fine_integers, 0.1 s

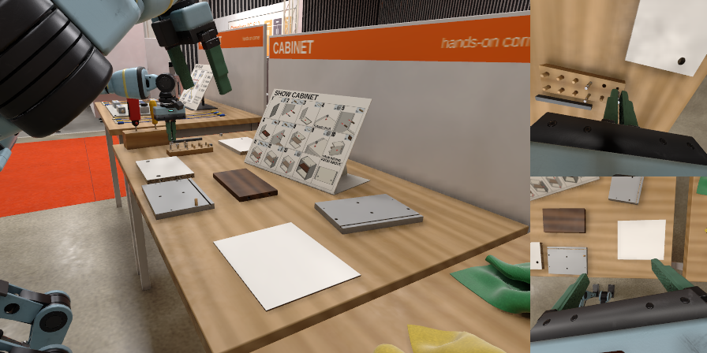R 472 -299 1094, 33 7 -94, 21 -98 0, 110. L 580 436 838, 1 0 -100, -100 1 -1, 5. Base. Camera 273 -886 1139, 45 83 -33, 88 -48 1
47244,-29919,109422,-30421,-3301,-5330,11000,58048,43563,83839,-22085,22238,-64,471,0,0,0

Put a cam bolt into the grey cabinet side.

47232,-29927,109446,-30423,-3302,-5326,11000,57096,40177,85831,-22090,22253,-44,0,-3,-5,-1
